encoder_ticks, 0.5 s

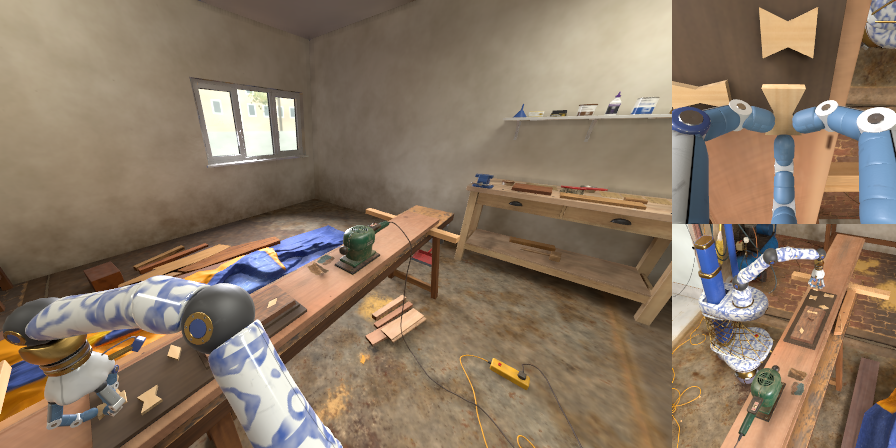R joints 6 40 45 74 -28 78 -110, 558 190 136, 0 -1 -100, -85 52 0, 16, tips 0 -17 133, 14 9 132, -13 8 132. Torso joints 354. Base. Head -49 23. Camera 1 81 684, 60 -69 -39, -75 -66 0
2111,2500,2562,2888,1731,2932,801,16,0,-17,133,14,9,132,-13,8,132,354,0,0,2048,1490,2311

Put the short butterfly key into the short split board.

2207,2462,2463,2882,1805,2927,1037,2,0,-15,131,11,7,130,-10,6,130,354,0,0,2048,1490,2311
